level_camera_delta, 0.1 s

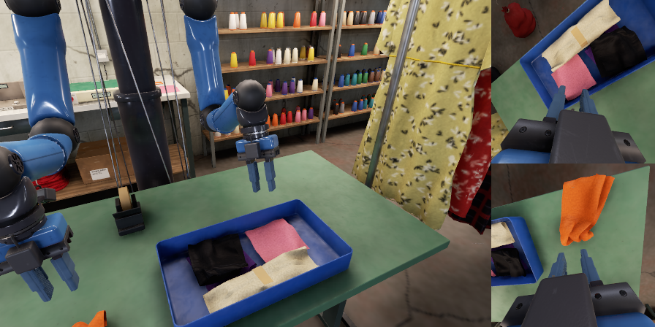R -321 405 302, 14 99 -5, -91 10 -41, 30. L 42 381 565, 16 93 -34, -92 27 30, 30. Base. Camera 548, 0 49 87, 100 1 0

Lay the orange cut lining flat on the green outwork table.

R497501498500500500500 L497499499500500500500 B500499500
